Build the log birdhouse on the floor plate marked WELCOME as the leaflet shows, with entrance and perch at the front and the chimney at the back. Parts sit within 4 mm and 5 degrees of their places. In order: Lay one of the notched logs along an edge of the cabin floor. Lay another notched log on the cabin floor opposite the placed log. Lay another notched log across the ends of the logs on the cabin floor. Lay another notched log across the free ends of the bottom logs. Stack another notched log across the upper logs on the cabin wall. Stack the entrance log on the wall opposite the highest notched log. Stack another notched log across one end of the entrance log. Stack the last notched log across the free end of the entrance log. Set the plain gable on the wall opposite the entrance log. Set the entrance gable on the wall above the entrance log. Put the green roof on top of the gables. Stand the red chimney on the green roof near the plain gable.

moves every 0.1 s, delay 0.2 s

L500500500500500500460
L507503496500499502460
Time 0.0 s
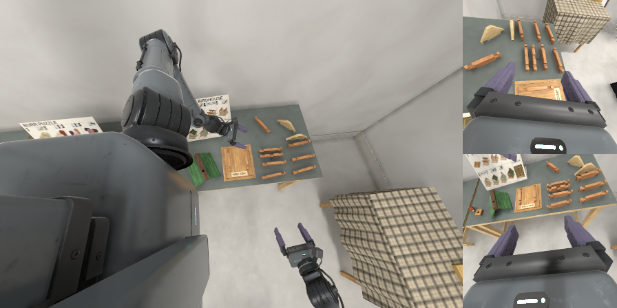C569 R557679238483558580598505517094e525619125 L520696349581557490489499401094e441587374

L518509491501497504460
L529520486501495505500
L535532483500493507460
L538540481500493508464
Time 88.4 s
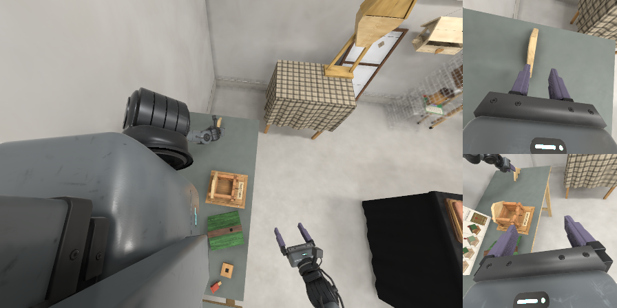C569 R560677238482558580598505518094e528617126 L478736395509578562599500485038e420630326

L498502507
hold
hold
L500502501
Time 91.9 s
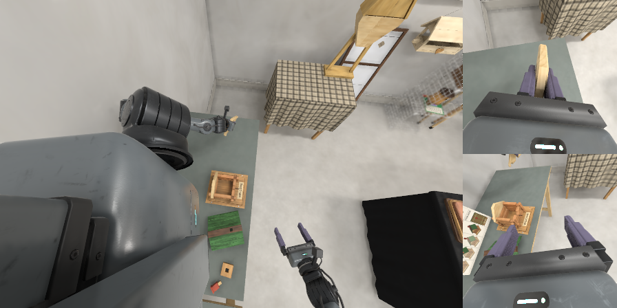C569 R560677238482558580598505518094e528616126 L506706383536575555584500445021e413615338

L538469460500516499500
L539470460500517499500e509499511
L539471459500517499500
L539471458500517499500
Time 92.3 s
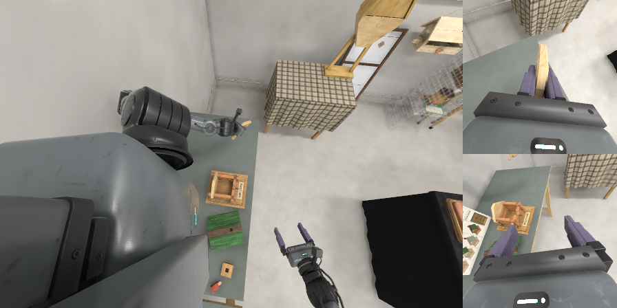C569 R560677238482558580598505518094e528617126 L523692366549574546568500427021e415613343

L539471458501517499500
L539473458500517499500
L540473458500517499500e527511509
L541474459500517499500e532515507
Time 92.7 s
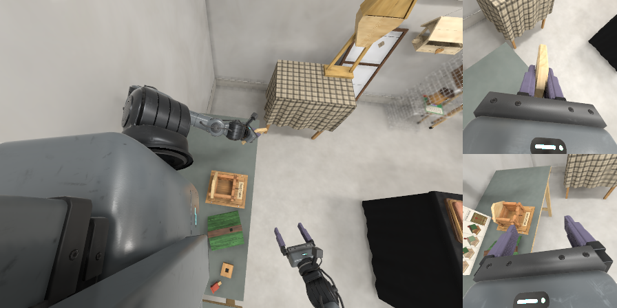C569 R560677238482558580598505518094e528616126 L540679347560573532547501412021e424614349

L542475460500517499500e537517505
L541476460500517499500e541518502
L537477459499516499500e543519499
L530480462499514500500e540518496
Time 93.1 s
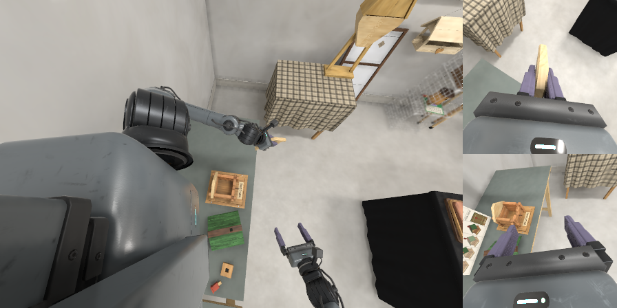C569 R560677238482558580598505518094e528616126 L558667330567572517523501403021e439621351

L521484469500512500500
L511491482500507500500
L503498494
hold
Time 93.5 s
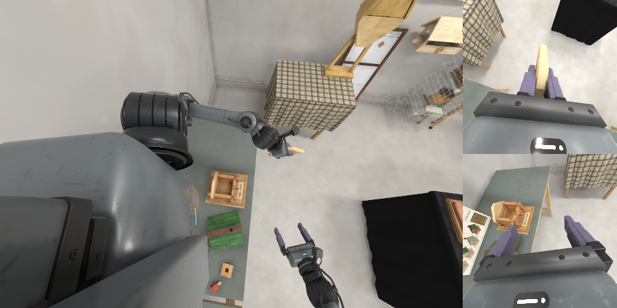C569 R560677238483558580598505518094e528616126 L569660316569572504505501400021e451626350

hold
hold
B501496502
B502489506
L501500499 B503482510
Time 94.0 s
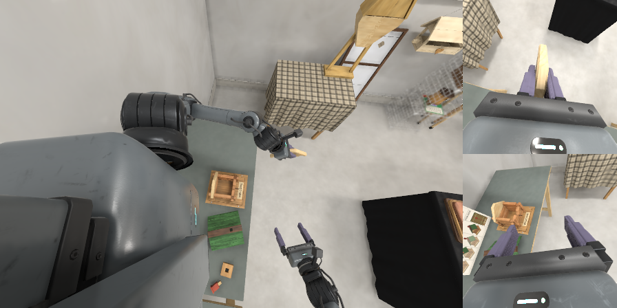C569 R560677238482558580598505518094e529617125 L570660314569572502503500400021e453627349

B503474513
B504467517
B506461521
B507455524
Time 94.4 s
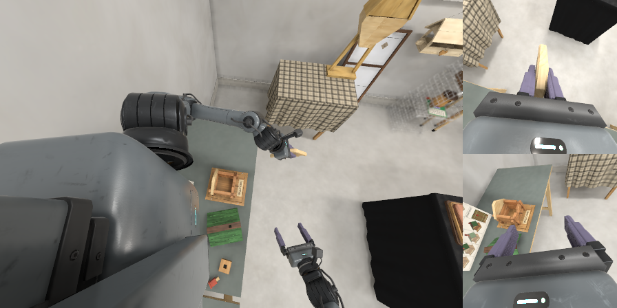C569 R559678236483558580598505517094e526617123 L569660312569572502502500400021e452628348

B508449527
B509445530
B509441532
B510437533
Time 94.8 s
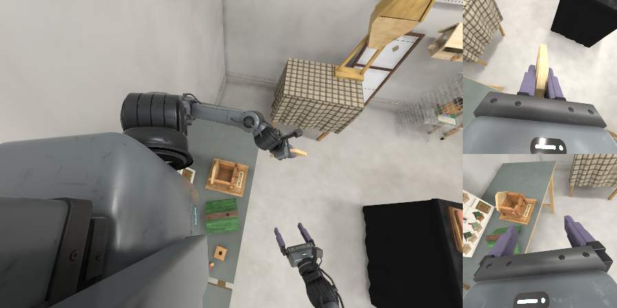C568 R563679232480558579598505520094e536618117 L571661308569572504505500400021e453628338

B510434535
B511432537
B511431537
B512430537
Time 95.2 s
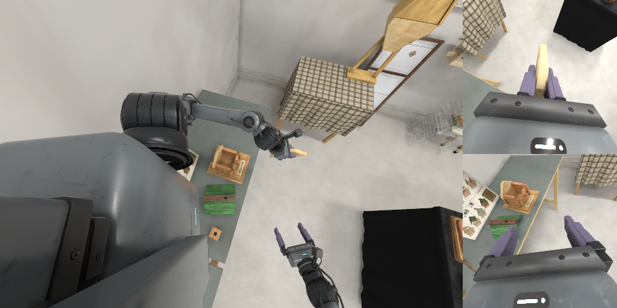C569 R559678234482558580598505519094e528618122 L568661311569572503504500400021e450628345

B512430537
B511432536
B510434535
B510437534
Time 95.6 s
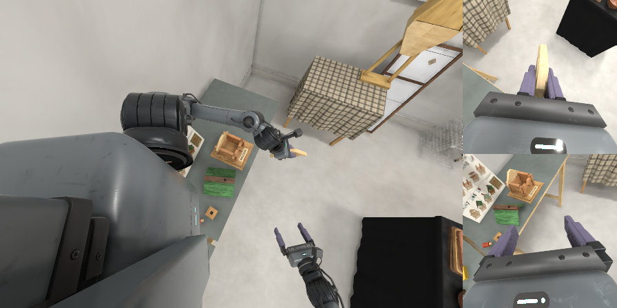C569 R559681236481558580598505519094e529620123 L568663312569572503504500400021e450631346

B510440532
B509445530
B508450527
B506455524
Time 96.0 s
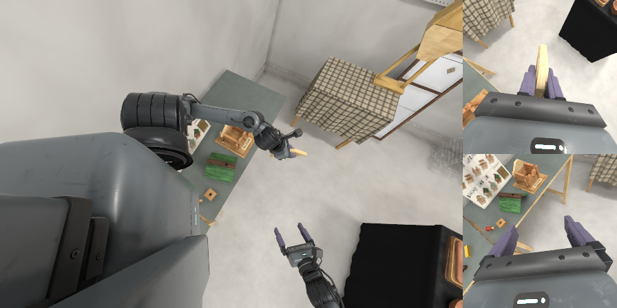C569 R563682232481558580598505519094e534621117 L572665308569572503504500400021e454632339

B505461521
B505467518
B504474514
B503481509
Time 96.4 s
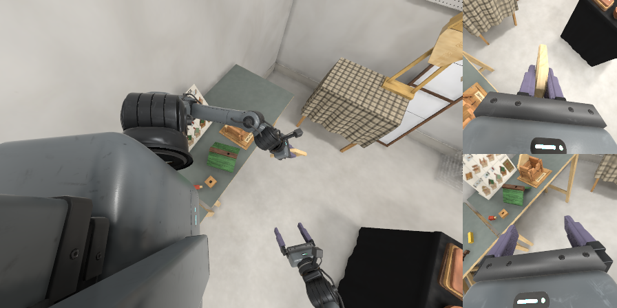C568 R560678237481558580598505519094e529618125 L569661314569572503504500400021e451628348

B501489505
hold
hold
hold
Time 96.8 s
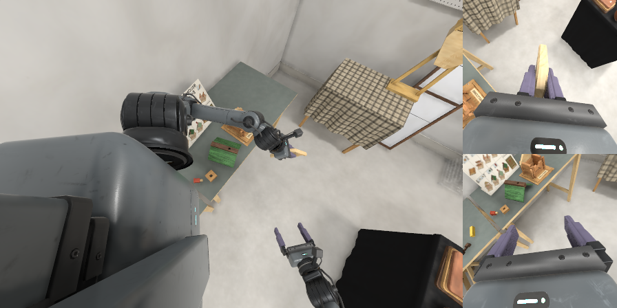C569 R562679236482558580598505518094e530618124 L572661312569572502503500400021e455629348

hold
L499500502
L496502511500497500500
L491506523500493500500
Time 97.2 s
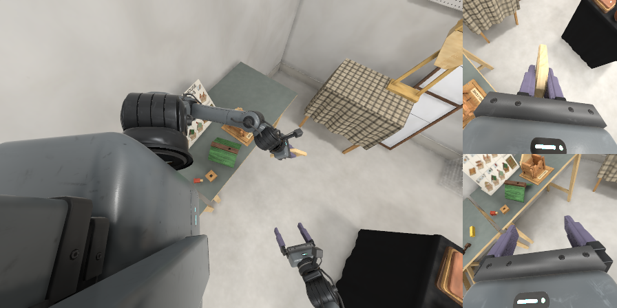C568 R562679237483558580598505518094e530618124 L572661313569572502503500400021e455629349

L485515536500490501500
L482523545500488501500e472487504
L481528549500487501500e472490500
L480531549500486501500e475491499
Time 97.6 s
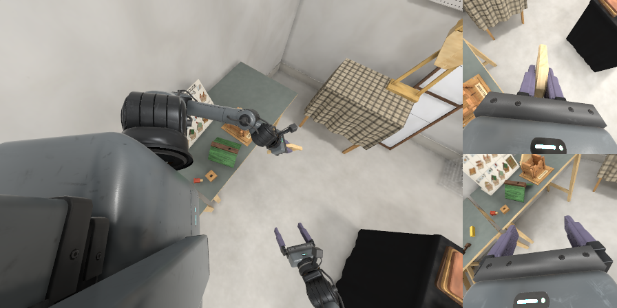C568 R562679237483558580598505518094e530618124 L568665322568572508512500401021e449625351

L481531549500486501500e480493498
L481532548501487501500e485496496
L481533547500487501500e488499495
L480534547500486501500e492501495
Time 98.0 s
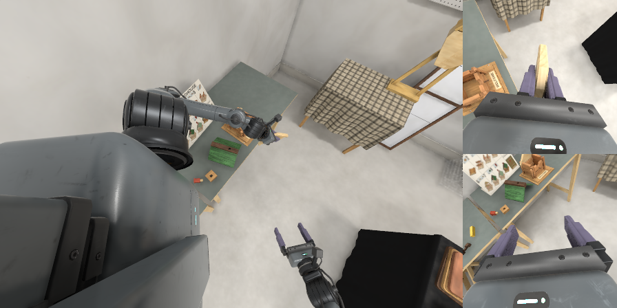C568 R562679237483558580598505518094e530618124 L560678344564574521532500405021e438621351

L480533547500486501500e495503494
L480534546500487501500e498505494
L481535546500487501500e502507494
L481535546500487501500e506510493
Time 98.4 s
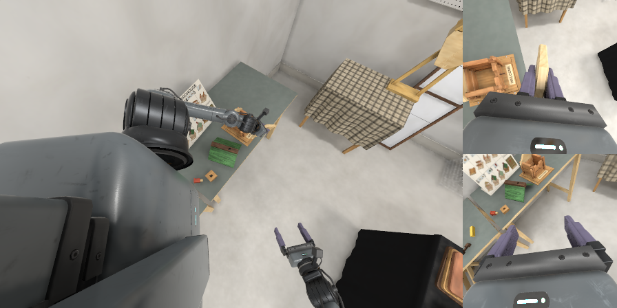C568 R562679237483558580598505518094e530618124 L550695367556575535552500415021e434622348

L481535545499487501500e509511493
L481536544499488501500e512512494
L482535540500489500500
L484534535500490500500
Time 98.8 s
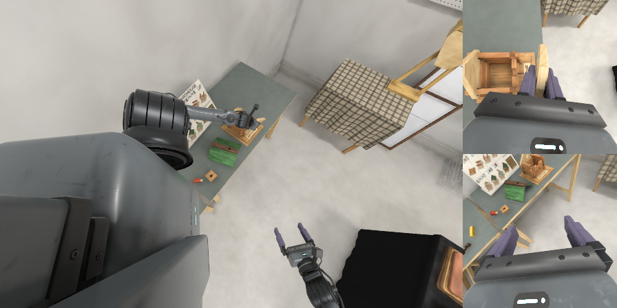C568 R562679237483558580598505518094e530618124 L542711387548576544568500427021e438627345

L488529526500492501500
L493522517500495501500
L497512508500497500500
L499504502500499500500
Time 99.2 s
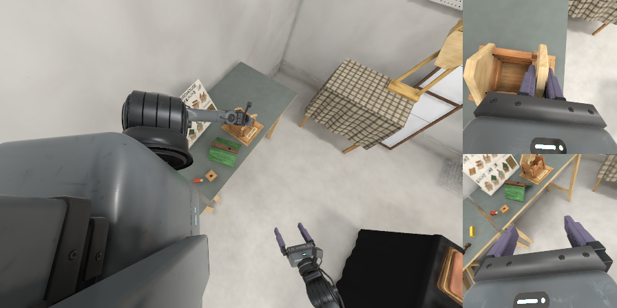C568 R562679237483558580598505518094e530618124 L536723400542576550576500435021e444630343

hold
hold
hold
hold
L500501500
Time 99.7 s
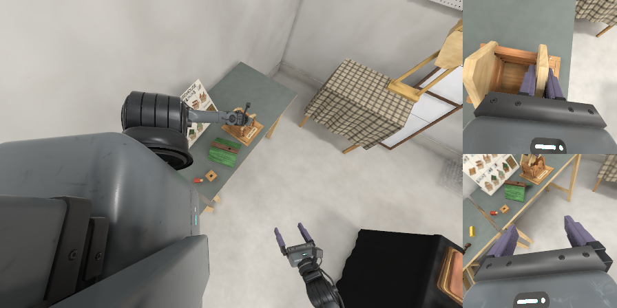C568 R562679237483558580598505518094e530618124 L535726402540576551578501437021e447632343

L500503500
L500505500
L500505501
L499505501
L500505500
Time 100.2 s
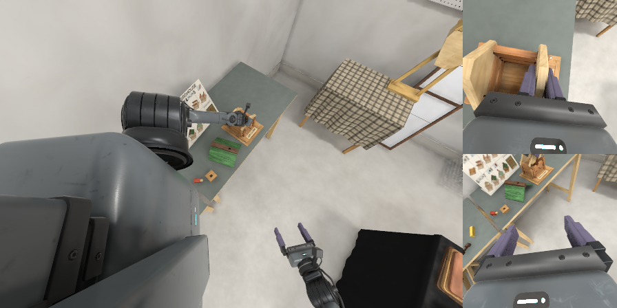C568 R562679237483558580598505518094e530618124 L535728403540576551578501437021e448632343

L500506499
L500506500
L500505500
L500505501
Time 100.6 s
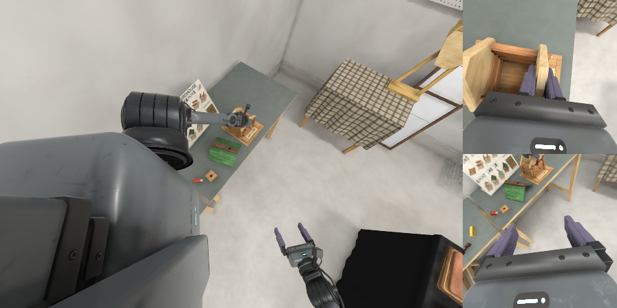C568 R562679237483558580598505518094e530618124 L535731403540576551578501437021e450633342

L500505500
L499506499
L499506499499500501500
L499506499
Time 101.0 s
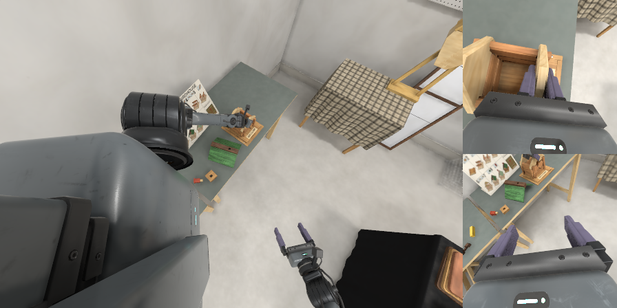C568 R562679237483558580598505518094e530618124 L535732403541575552578501437021e451634341

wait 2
L499506499
L498508499496500502500
L498509499495500503500
L499509500
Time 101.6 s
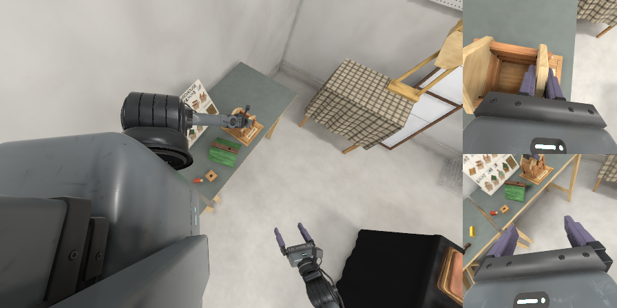C568 R562679237483558580598505518094e530618124 L535732403541575551578501437021e451634341

L499509500
hold
L499509500
hold
hold
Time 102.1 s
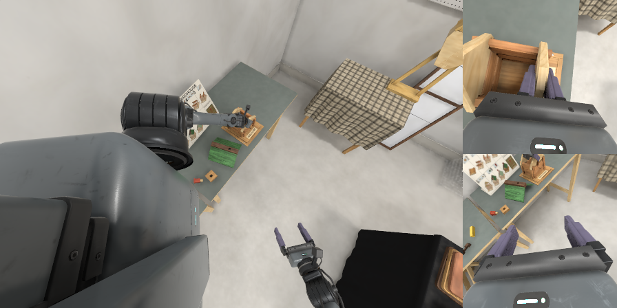C568 R562679237483558580598505518094e530618124 L535733403540577550578500437021e451634342

L499506500
L499503500
L499498500
L500493500
L501489501e495497500
L500490500
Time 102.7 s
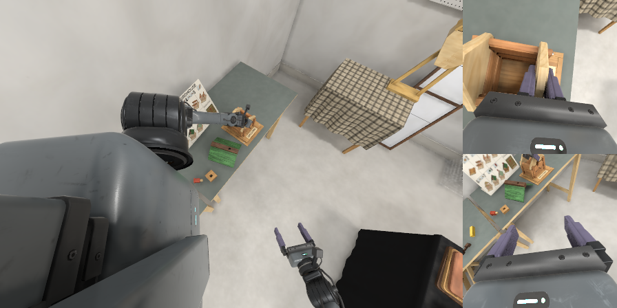C568 R562678237483558580598505518094e530618124 L535732402539578549578500437021e451633342

hold
L500498500
hold
hold
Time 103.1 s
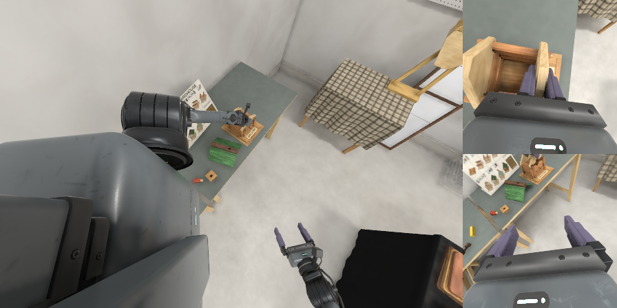C568 R562679237483558580598505518094e530618124 L535729402539578548578500437021e449632342

L500501500
L500502501
L500504501499500501500
L500504500
L501504500499500501500
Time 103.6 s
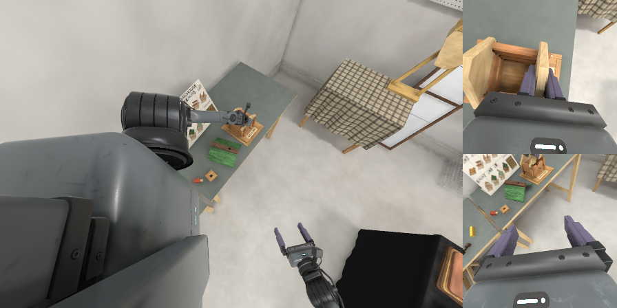C568 R562679237483558580598505518094e530618124 L535730403539579548578500437021e449633342

L500504500
L500504500
L500505500
L501505500
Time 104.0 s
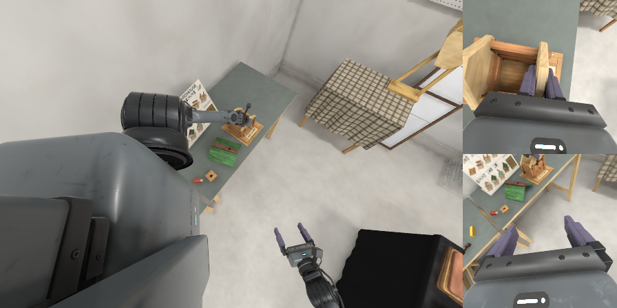C568 R562679237483558580598505518094e530618124 L535731403538580547578500437021e451633342

L500505500
L500506500
L500504500
hold
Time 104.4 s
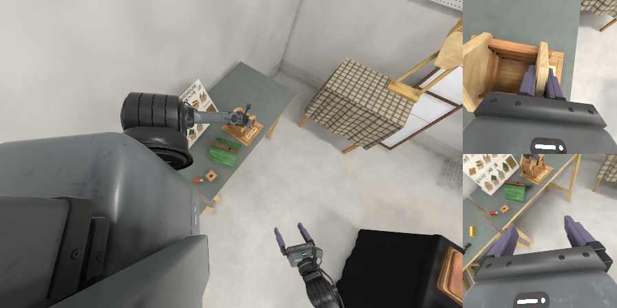C568 R562679237483558580598505518094e530618124 L535734403538580547578500437021e453634342

hold
L500501500501500500514
hold
hold
hold
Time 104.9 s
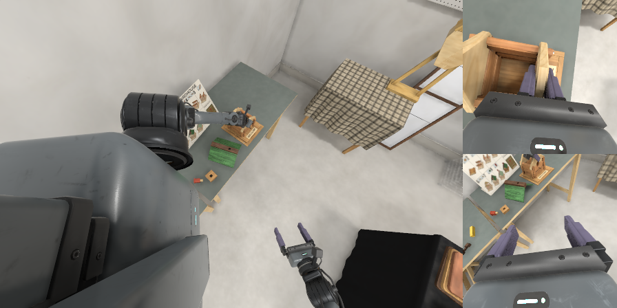C568 R562679237483558580598505518094e530618124 L535734403537580547578501437021e453634342

hold
L500500500500500500500
hold
hold
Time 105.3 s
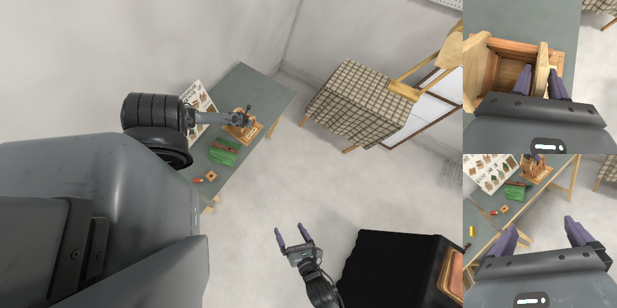C568 R562679237483558580598505518094e530618124 L535735403537580547578501437035e453634342

L500484500
L500469499
L501460493500502500500e473486508
L504460482500505500500e472486506
L506471464499509500500e475488503
